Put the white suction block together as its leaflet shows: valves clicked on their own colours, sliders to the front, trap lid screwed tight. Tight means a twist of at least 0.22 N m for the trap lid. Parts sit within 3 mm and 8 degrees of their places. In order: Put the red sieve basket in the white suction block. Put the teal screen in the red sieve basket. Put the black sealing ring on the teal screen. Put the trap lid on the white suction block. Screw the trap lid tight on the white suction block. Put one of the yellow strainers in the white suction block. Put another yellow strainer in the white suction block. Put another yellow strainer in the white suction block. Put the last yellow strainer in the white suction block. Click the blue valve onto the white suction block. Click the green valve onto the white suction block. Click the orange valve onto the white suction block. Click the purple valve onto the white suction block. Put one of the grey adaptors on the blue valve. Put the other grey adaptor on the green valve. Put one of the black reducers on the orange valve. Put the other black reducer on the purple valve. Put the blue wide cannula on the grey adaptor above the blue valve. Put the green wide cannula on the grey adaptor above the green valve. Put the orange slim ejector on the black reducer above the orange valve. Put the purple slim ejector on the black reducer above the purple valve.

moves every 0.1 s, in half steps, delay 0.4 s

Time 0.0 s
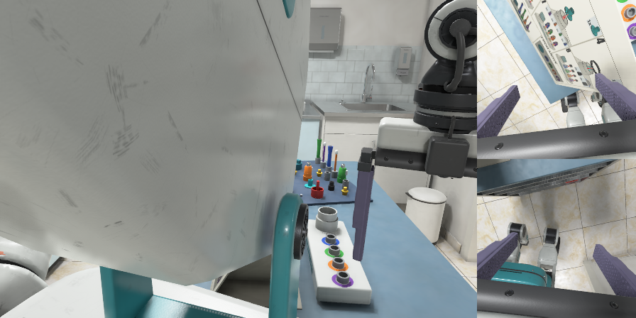C517 R555557340500600500592500460128e606525297 L496563413500600500592500460128e437529379

hold
R500496500 L500496500
R500486500e500486500 L500486500e500486500
R500474500e500472500 L500472500e499472501
R500462500e500462500 L500462500e500462500
R500452500e497458500 L500454500e503456497
R500452500e497456500 L500452500e503456497
R500456500e499458501 L500454500e501458499
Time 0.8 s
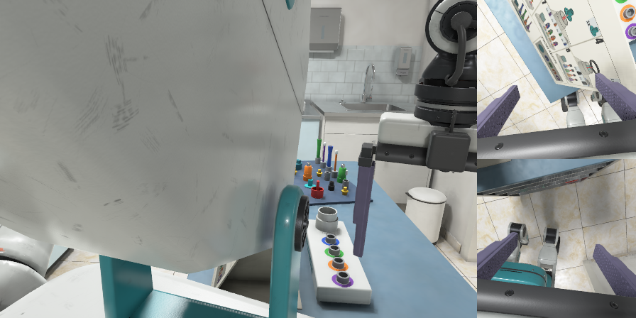C517 R555554340500600500592500460128e606521297 L496559413500600500592500460128e438525379

R500458500e500460500 L500458500e500460500
R500462500e500460500 L500462500e499462501
R500460500e500460500 L500460500e500460500
R500462500e500460500 L500462500e500460500
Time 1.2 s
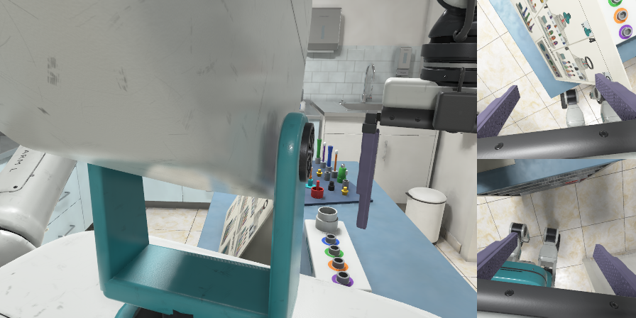C517 R555544340500600500592500460128e606512297 L496549413500600500592500460128e438516379

R500462500e500462500 L500462500e499462501
R500460500e500460500 L500462500e500460500
R500460500e500460500 L500460500e500460500
R500460500e500460500 L500460500e500460500
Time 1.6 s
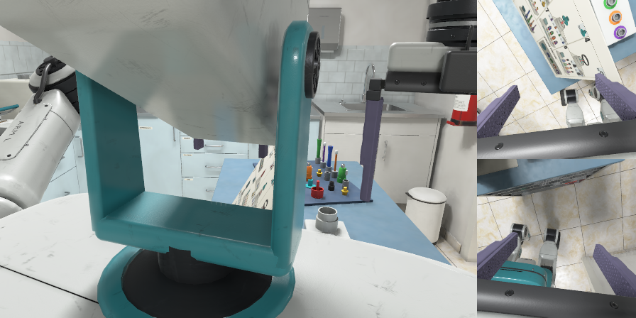C517 R555535340500600500592500460128e605503297 L496540413500600500592500460128e438507379

R500462500e500460500 L500462500e500460500
R500466500e503462500 L500466500e499462501
R500476500e504468499 L500474500e493468504
R500488500
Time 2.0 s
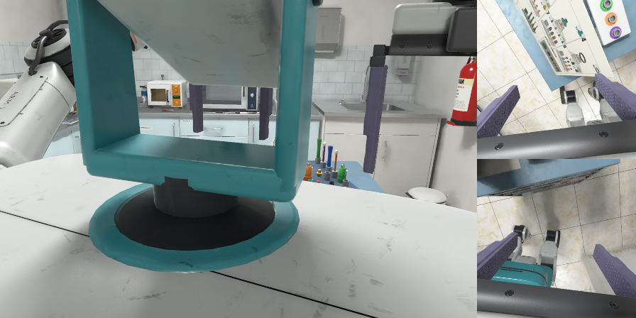C517 R555526340500600500592500460128e605494297 L496532413500600500592500460128e438498379

hold
hold
hold
hold
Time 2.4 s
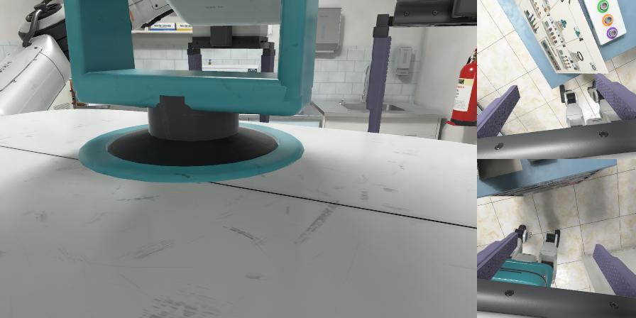C517 R555521340500600500592500460128e606488297 L496526413500600500592500460128e437492380

L500498500
B500500502
B500500508
B500500515
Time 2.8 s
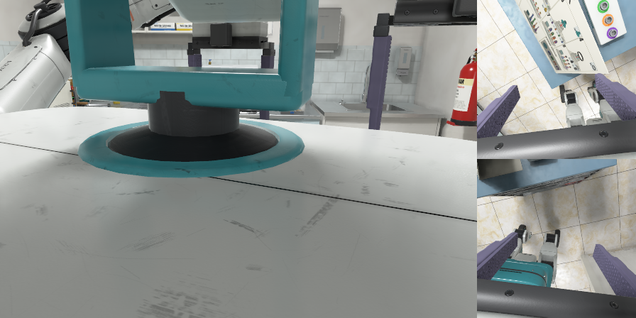C517 R555521340500600500592500460128e606488297 L496526413500600500592500460128e437492379

B500500521
R499500501 B500500527
B500500533
L497500500 B501500539
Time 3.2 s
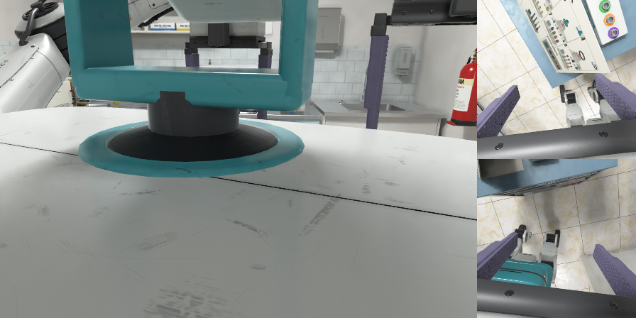C517 R554521341500600500593500462128e606488300 L493526413500600500593500462128e435492378

B501500545
B500500550
B500500555
B500500560
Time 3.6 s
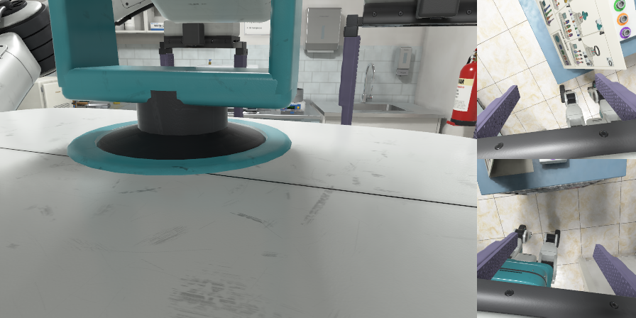C517 R547521347500600500596500472128e602488311 L479526413500600500596500472128e425492373

R499500501 B500500565
R499500501 B501500569
B501500572
L499500499 B501500575
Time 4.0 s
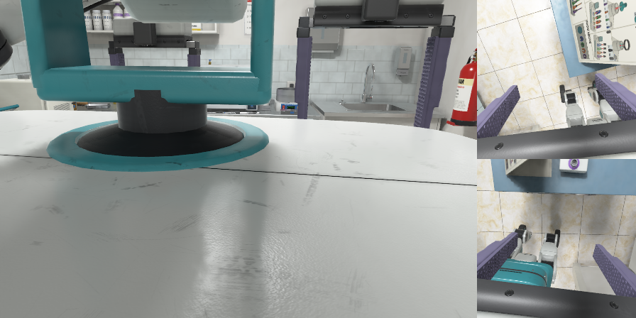C517 R534521356500600500599500488128e595488330 L456526409500600500599500488128e409492361

B500500578
B500500580
B500500582
B501500583
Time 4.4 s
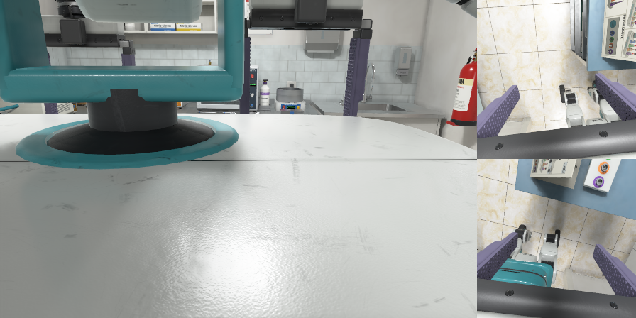C517 R515521365500600500599500510128e580488352 L427526399500600500599500510128e392492342

B501500584
B501500584
B500500583
B500500582
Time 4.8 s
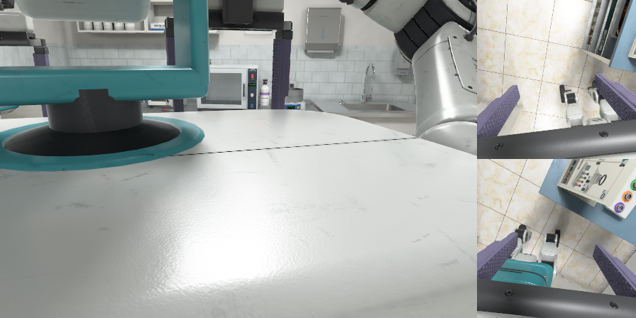C517 R491521368500600500594500534128e558488373 L398526380500600500594500535128e379492316

L500498500 B501500581
B501500580
B501500578
B500500575
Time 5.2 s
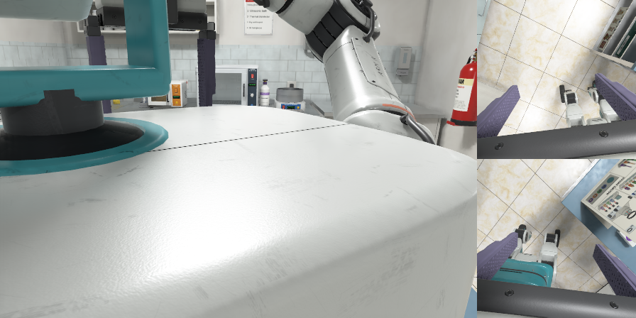C517 R468521366500600500582500557128e531488387 L374526354500600500582500557128e372492287

B500500571
B500500567
B501500563
B501500559
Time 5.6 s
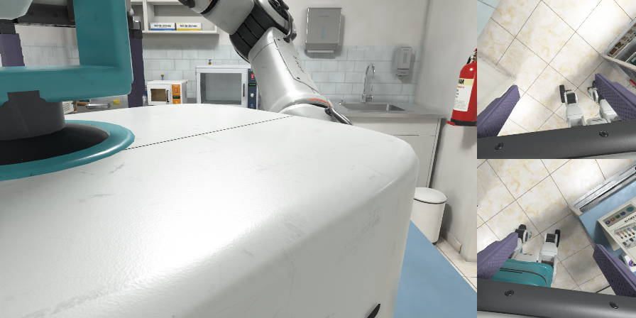C517 R446521359500600500566500575128e503488394 L359526325500600500566500575128e373492259

B501500555
B500500549
L501500501 B500500543
B500500538
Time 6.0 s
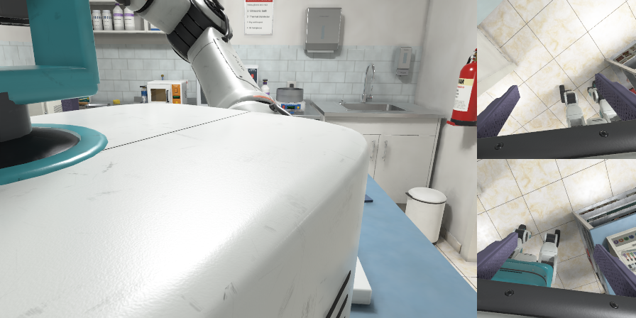C517 R431521349500600500550500587128e479488395 L351526299500600500550500587128e378492237

B500500532
B500500526
R501500501 B500500520
L500500503 B500500513
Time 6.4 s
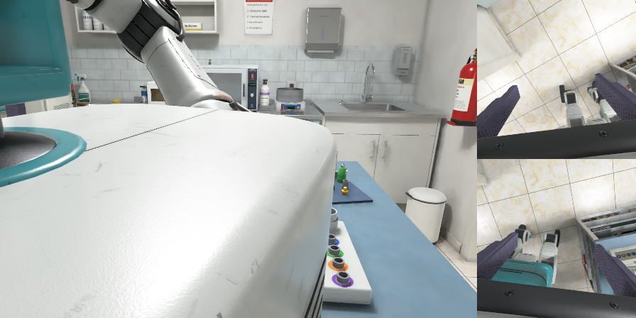C517 R421521341500600500538500593128e463488393 L350526280500600500538500593128e384492222

R501500501 B500500506
hold
hold
hold
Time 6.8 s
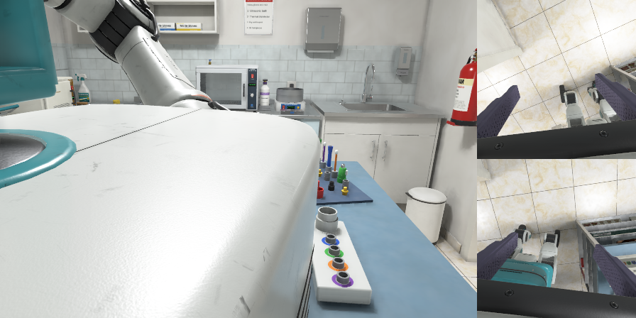C517 R417521336500600500532500595128e456488391 L350526271500600500532500595128e388492216

hold
B501500499
B505500496
B509500492
B514500488
B519500484
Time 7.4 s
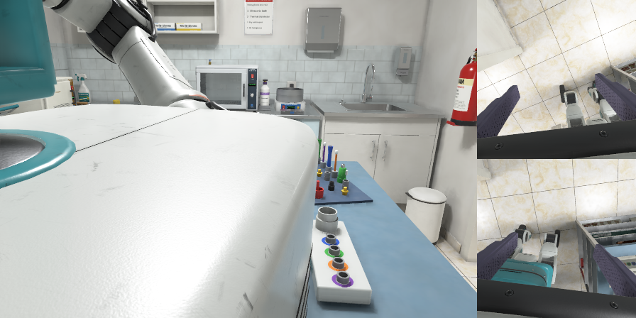C517 R417521336500600500532500595128e455488391 L350526271500600500532500595128e388492216

B524499480
B528499477
B532499473
L500500503 B536499469
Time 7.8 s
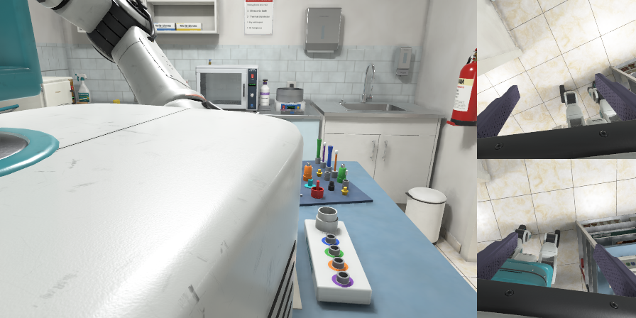C517 R415521340500600500534500594128e454488394 L345526277500600500534500594128e380492221

B540499465
R500500503 B544499462
B547498460
B551498457
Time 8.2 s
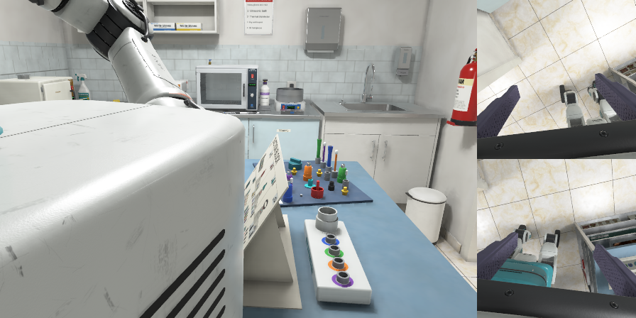C517 R408521350500600500541500591128e451488402 L333526292500600500541500591128e363492236

B554498453
B557497450
B560497448
R501502501 L500500503 B563497447
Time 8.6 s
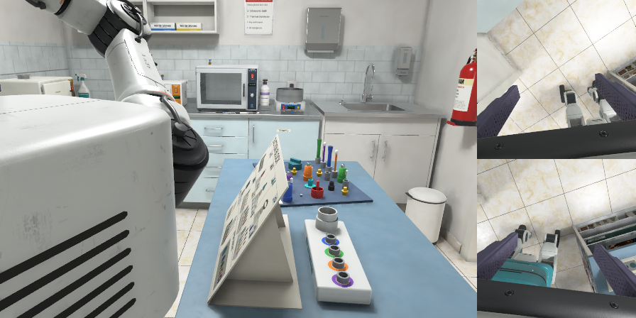C517 R399521366500600500552500586128e447488413 L318526318500600500552500586128e340492259

B566497444
B568496442
B569496441
B570496440
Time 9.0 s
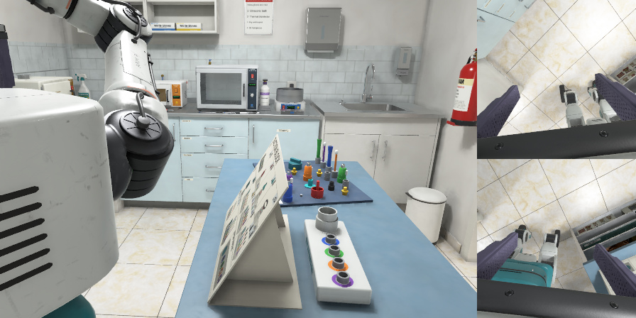C517 R390521389500600500564500576128e445488428 L303526354500600500564500577128e315492293

B572496438
B573496437
B574496437
B574496437
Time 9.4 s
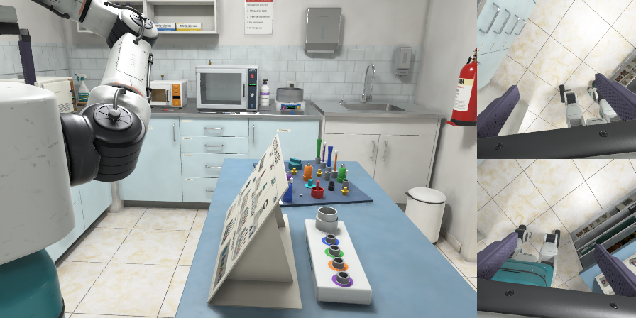C517 R384521417500600500577500564128e446488445 L292526398500600500577500564128e293492336

L503500500 B574496436
B574495436
B574495437
B573496438
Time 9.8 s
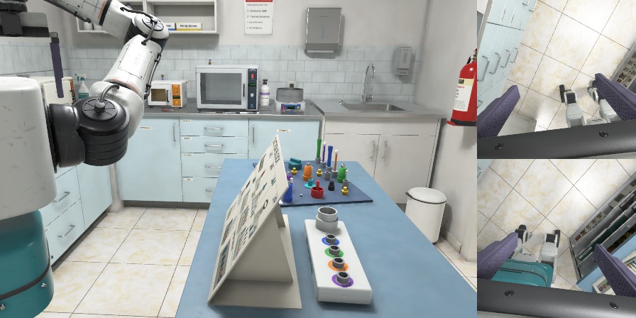C517 R383521447500600500588500548128e449488464 L289526446500600500588500548128e279492386

B571496438
B570496439
B569496441
B567497443
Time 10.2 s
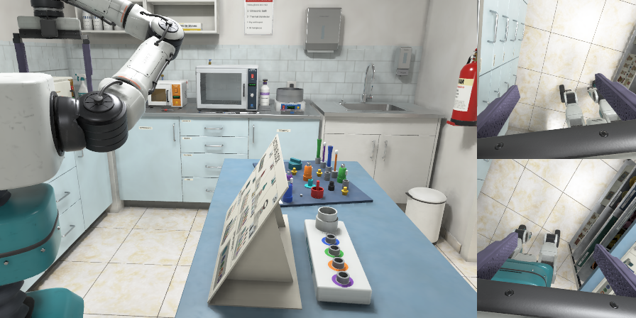C517 R389521478500600500595500530128e457488481 L297526495500600500595500530128e274492438

B564497445
B562497447
B560497449
L500500500 B557498451
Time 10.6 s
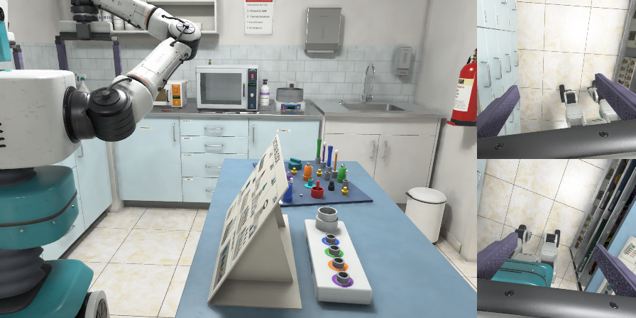C517 R400521505500600500599500512128e467488495 L312526539500600500599500512128e279492486

B553498454
B550498457
B547498460
B543498463
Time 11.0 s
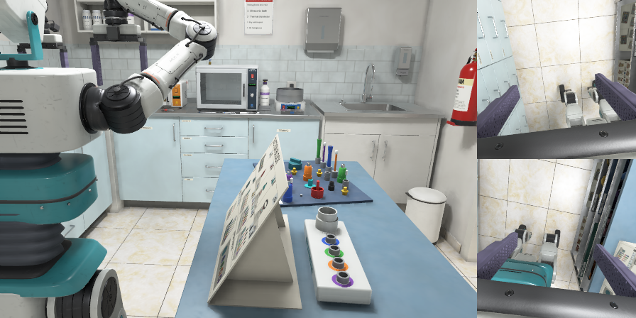C517 R413521527500600500600500495128e477488506 L332526575500600500600500496128e291492527

B539499466
B535499470
R499498499 B531499474
L499498499 B526500477
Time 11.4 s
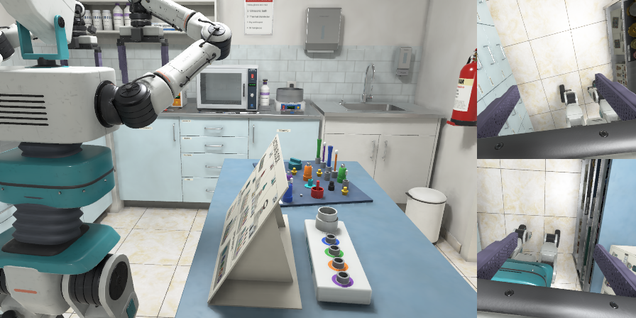C517 R426521543500600500598500483128e487488514 L352526600500600500598500483128e304492557

B522500481
B518500485
L497500500 B513500489
B508500493
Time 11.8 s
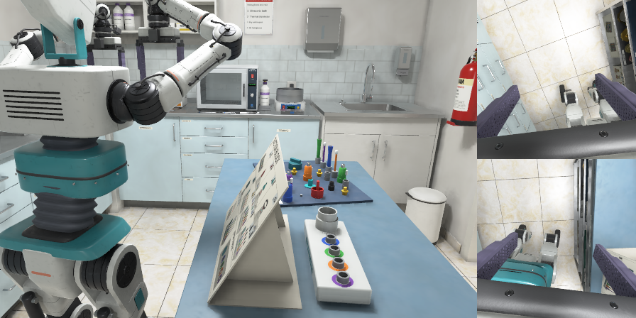C517 R436521553500600500597500474128e493488518 L367526617500600500597500474128e315492577

hold
hold
hold
hold
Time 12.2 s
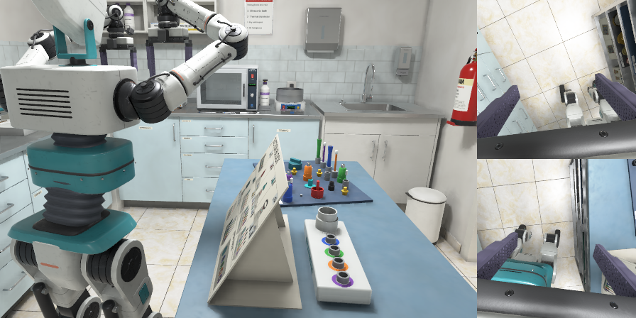C517 R441521557500600500595500470128e496488520 L375526624500600500595500470128e320492585

hold
hold
B500500496
B500500491
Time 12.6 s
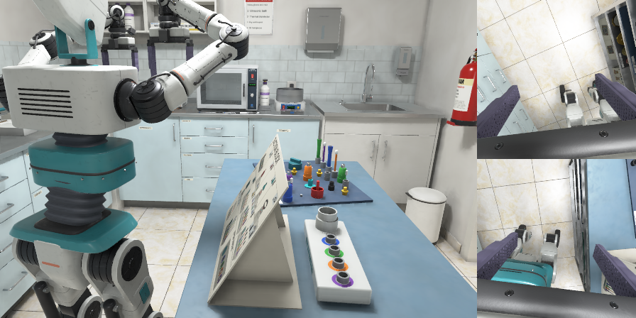C517 R441521557500600500595500470128e496488520 L375526624500600500595500470128e320492585

B501500486
B502500481
B502500476
B502500471
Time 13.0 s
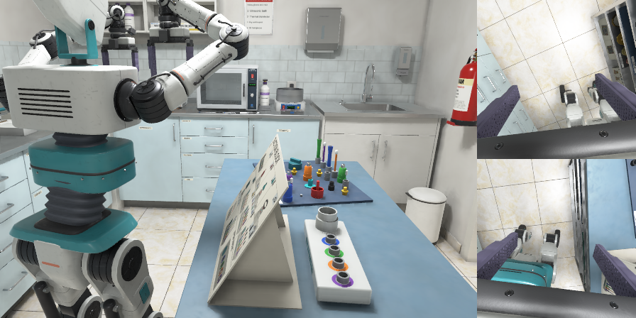C517 R442521557500600500595500469128e497488518 L376526624500600500595500469128e321492585

R501500499 L501500499 B502500466
B502500461
L503500500 B502500456
B503500452
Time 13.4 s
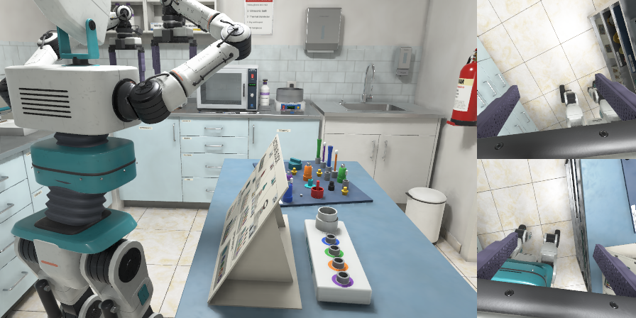C517 R446521553500600500593500463128e499488511 L385526625500600500593500463128e329492590

B503500448
B503500444
B504499440
R500500497 B504499437
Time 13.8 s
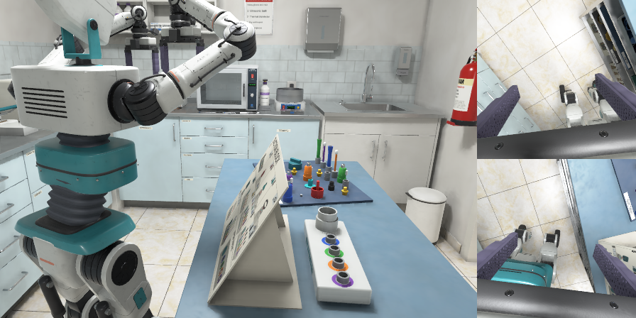C517 R455521545500600500588500452128e502488496 L403526624500600500588500452128e344492597

R501500499 B504500434
B504500430
B504500427
L501500499 B504500425
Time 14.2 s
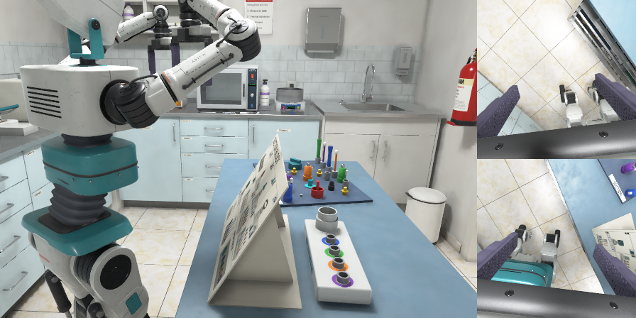C517 R465521533500600500578500437128e502488475 L428526620500600500578500437128e366492603

B505500423
B505499420
B505499418
B505500417
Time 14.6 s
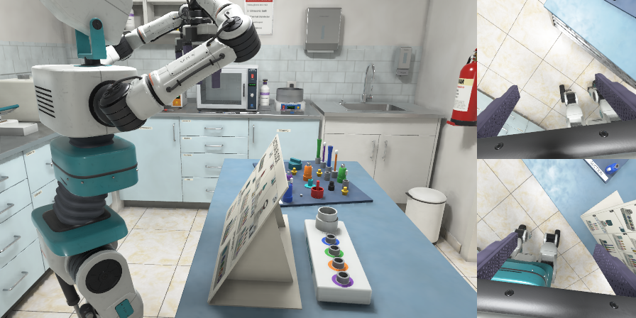C517 R474521516500600500562500422128e498488450 L456526608500600500562500422128e393492606

B505500416
B505500416
B505500415
B505499415
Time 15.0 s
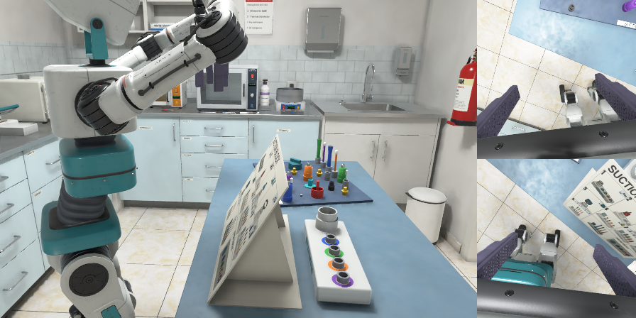C517 R479521494500600500541500409128e486488425 L485526588500600500541500409128e423492601

B505499415
B505500415
B505500416
B505500417
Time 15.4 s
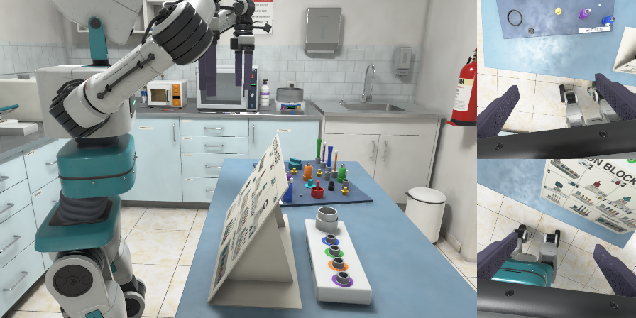C517 R479521471500600500516500401128e468488402 L509526560500600500516500401128e453492588

B505499418
B505499420
B505500423
B505500425
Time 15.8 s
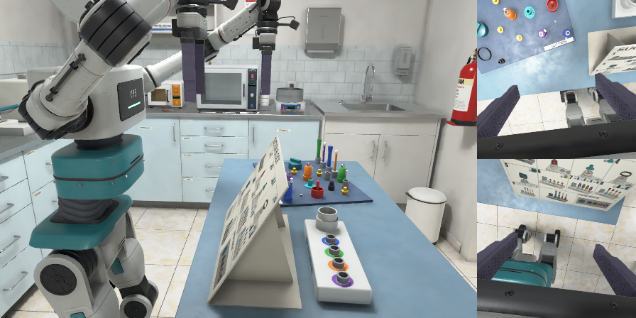C517 R473521448500600500490500400128e444488384 L525526527500600500490500400128e477492569

B504500427
B504500430
B504500433
B504500436
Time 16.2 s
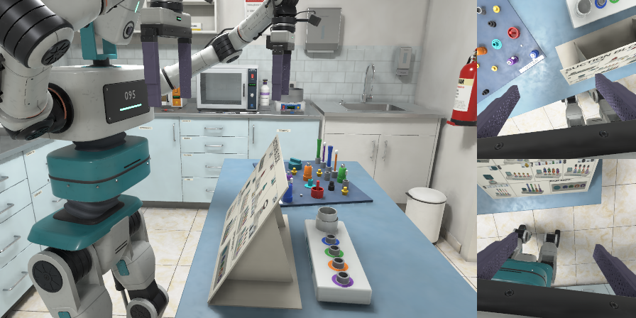C517 R462521429500600500466500406128e419488374 L531526492500600500467500406128e496492545

B504500440
B503499444
B503499448
B503500452
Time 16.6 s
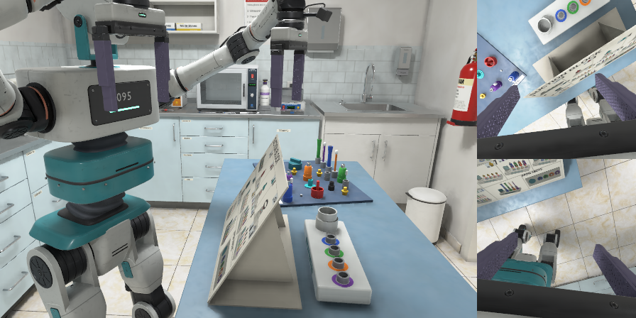C517 R449521415500600500447500415128e396488370 L530526462500600500447500415128e506492522

L501500501 B503500456
B502500461
B502500466
B502500470
